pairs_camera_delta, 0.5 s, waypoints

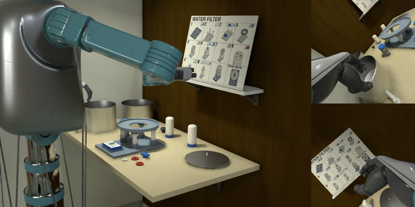R 101 -123 1434, 4 -9 99, 100 6 -4, 36, tips 15 21 124, 23 72 125, 6 72 125. L -393 -18 1981, 19 94 28, -95 25 -20, 40, tips 15 -19 125, 24 -74 126, 7 -74 125. Base. Camera 618, 1 -97 -23

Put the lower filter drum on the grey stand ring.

R: position x=+0 y=+0 z=+0 rotation rx=+0.0 ry=+0.1 rz=-0.1 grip=+1 thumb thumb_x=+0 thumb_y=+1 thumb_z=+0 index index_x=+0 index_y=+0 index_z=+0 middle middle_x=+0 middle_y=+0 middle_z=+0 | L: position x=-15 y=+5 z=+9 rotation rx=+0.0 ry=-2.3 rz=-1.1 grip=+1 thumb thumb_x=+0 thumb_y=+0 thumb_z=+0 index index_x=+0 index_y=+0 index_z=+0 middle middle_x=+0 middle_y=+0 middle_z=-1 | base forward=+0 left=+0 turn_left=+0.0
